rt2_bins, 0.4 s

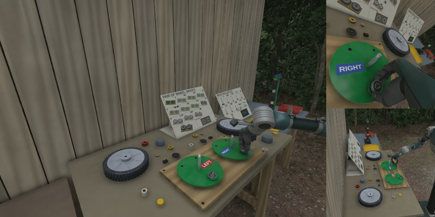R 392 -261 63, -1 0 -100, 72 -70 -1, 24, tips 15 23 125, 24 62 126, 6 62 125, -10 43 56, -22 42 51. Base. Camera 75 439 501, 77 -56 -31, -60 -80 -5

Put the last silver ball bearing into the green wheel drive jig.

0 128 128 124 128 128 128 231 128 125 129 128 130 129 128 129 129 128 128 128 128 128 128 128 128 128
